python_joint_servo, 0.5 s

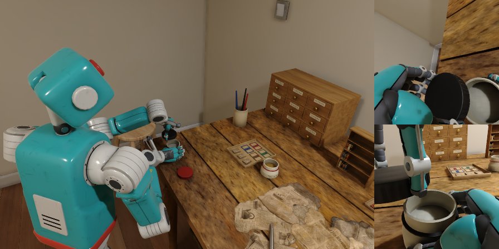R joints 13 12 -30 115 -46 -70 123, 409 -120 795, 85 21 -49, 31 -94 13, 53, tips 10 -1 82, 14 61 83, 2 62 83, -8 60 80, -18 59 72. L joints 75 -14 -59 68 18 -96 62, 421 -100 853, 0 0 -100, -100 -4 0, 51, tips 9 -1 82, 14 -62 83, 2 -62 83, -9 -57 80, -19 -58 72. Torso joints 252. Camera -308 -426 1403, 80 28 -54, 32 -95 -1
right.servo_j([0.220, 0.208, -0.515, 2.002, -0.811, -1.226, 2.143])
right.gripper.move(0.053)
right.move_thumb(0.010, -0.001, 0.082)
right.move_index(0.014, 0.061, 0.083)
right.move_middle(0.002, 0.062, 0.083)
right.move_ring(-0.008, 0.060, 0.080)
right.move_little(-0.018, 0.059, 0.072)
left.servo_j([1.303, -0.239, -1.034, 1.191, 0.307, -1.680, 1.079])
left.gripper.move(0.051)
left.move_thumb(0.009, -0.001, 0.082)
left.move_index(0.014, -0.062, 0.083)
left.move_middle(0.002, -0.062, 0.083)
left.move_ring(-0.009, -0.057, 0.080)
left.move_little(-0.019, -0.058, 0.072)
torso.move(0.252)

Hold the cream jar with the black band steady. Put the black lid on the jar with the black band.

right.servo_j([0.224, 0.217, -0.552, 1.923, -0.844, -1.195, 2.231])
right.gripper.move(0.038)
right.move_thumb(0.009, 0.023, 0.080)
right.move_index(0.013, 0.049, 0.083)
right.move_middle(0.002, 0.055, 0.083)
right.move_ring(-0.008, 0.056, 0.080)
right.move_little(-0.018, 0.058, 0.072)
left.servo_j([1.342, -0.247, -1.108, 1.190, 0.374, -1.682, 1.150])
left.gripper.move(0.036)
left.move_thumb(0.011, -0.023, 0.080)
left.move_index(0.014, -0.050, 0.084)
left.move_middle(0.003, -0.054, 0.082)
left.move_ring(-0.008, -0.054, 0.080)
